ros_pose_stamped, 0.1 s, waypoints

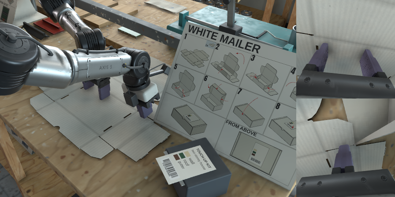R 563 -78 30, 20 3 -98, 80 -58 14, 0. L 383 26 18, 0 0 -100, 81 -59 0, 72. Base. Camera 660 -738 604, -11 78 -62, 99 13 0
right_pose: {position: {x: 0.5633, y: -0.0783, z: 0.0298}, orientation: {x: 0.885, y: 0.455, z: 0.095, w: 0.032}}
right_gripper: {position: 0.0000}
left_pose: {position: {x: 0.3831, y: 0.0256, z: 0.0181}, orientation: {x: -0.890, y: -0.455, z: -0.001, w: 0.001}}
left_gripper: {position: 0.0721}
base: {forward: 0.0000, left: 0.0000, turn_left: 0.000}

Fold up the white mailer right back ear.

right_pose: {position: {x: 0.5732, y: -0.0846, z: 0.0282}, orientation: {x: 0.886, y: 0.454, z: 0.088, w: 0.028}}
left_pose: {position: {x: 0.3825, y: 0.0252, z: 0.0105}, orientation: {x: -0.889, y: -0.459, z: -0.002, w: 0.001}}
base: {forward: 0.0001, left: 0.0001, turn_left: 0.000}
